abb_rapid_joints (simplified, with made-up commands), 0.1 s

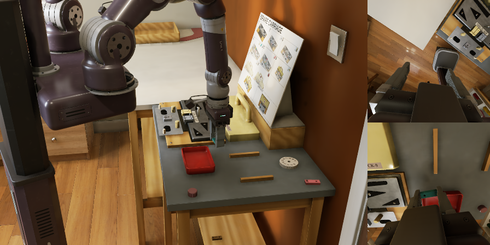R joints -7 48 32 91 -2 8 25, 416 -147 59, 1 0 -100, -28 -96 0, 41. L joints 32 8 28 110 0 34 -32, 334 360 280, 0 0 -100, 0 -100 0, 94. Torso joints 822. Base. Camera -260 -1066 688, 46 77 -45, 85 -52 -1
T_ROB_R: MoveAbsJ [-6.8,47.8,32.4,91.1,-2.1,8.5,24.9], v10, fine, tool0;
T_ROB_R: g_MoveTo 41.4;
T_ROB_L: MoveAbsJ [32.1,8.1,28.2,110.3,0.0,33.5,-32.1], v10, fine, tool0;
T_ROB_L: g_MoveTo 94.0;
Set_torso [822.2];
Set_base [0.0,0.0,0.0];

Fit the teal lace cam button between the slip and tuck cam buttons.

T_ROB_R: MoveAbsJ [-14.9,47.7,31.5,89.8,-0.4,10.7,50.7], v400, fine, tool0;
T_ROB_R: g_MoveTo 32.3;
T_ROB_L: MoveAbsJ [32.1,8.1,28.1,110.2,0.0,33.5,-32.1], v10, fine, tool0;
Set_base [0.1,0.0,0.0];
